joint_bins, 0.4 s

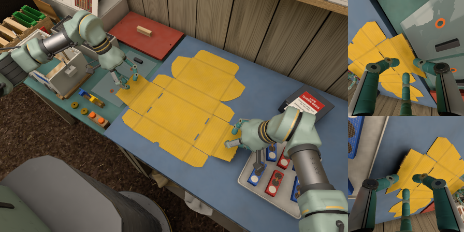R joints 82 43 -93 76 -94 80 93, 572 -223 858, -1 41 -91, -3 91 41, 35, tips 0 -26 147, 22 12 147, -21 12 147. L joints 60 42 -55 82 -126 104 91, 557 229 859, 2 -41 -91, -4 91 -41, 35, tips 0 27 147, 22 -13 147, -22 -12 147. Torso joints 344. Base. Camera 265 -237 1524, 35 31 -88, 58 -81 -5

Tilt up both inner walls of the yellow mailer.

131 127 128 131 127 130 132 34 128 128 128 128 128 128 128 128 128 132 127 127 130 127 131 131 35 128 127 128 128 128 128 128 128 128 128 128 128 128
